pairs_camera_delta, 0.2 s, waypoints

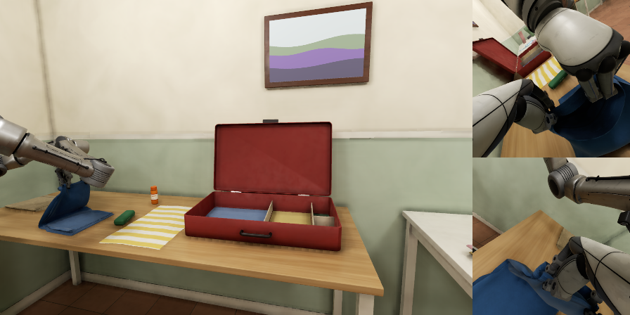R -907 152 1342, 3 99 14, -96 -2 29, 1, tips 16 33 134, 25 49 134, 4 51 135, -11 51 131. L -873 136 1454, 2 99 14, -96 -2 29, 0, tips 19 -51 132, 24 -69 135, 6 -67 135, -12 -63 131. Base. Camera 509, -2 -99 -14

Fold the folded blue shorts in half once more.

R: position x=+22 y=+8 z=-5 rotation rx=+0.1 ry=+0.0 rz=+0.4 grip=-1 thumb thumb_x=+5 thumb_y=+37 thumb_z=-16 index index_x=-6 index_y=-19 index_z=-10 middle middle_x=+1 middle_y=-11 middle_z=-6 ring ring_x=+0 ring_y=+1 ring_z=+0 | L: position x=+21 y=+9 z=-5 rotation rx=+0.1 ry=-0.5 rz=-0.1 grip=-1 thumb thumb_x=+3 thumb_y=-28 thumb_z=-16 index index_x=-2 index_y=+20 index_z=-7 middle middle_x=+0 middle_y=+9 middle_z=-4 ring ring_x=+0 ring_y=-1 ring_z=+0 | base forward=+0 left=+0 turn_left=+0.0
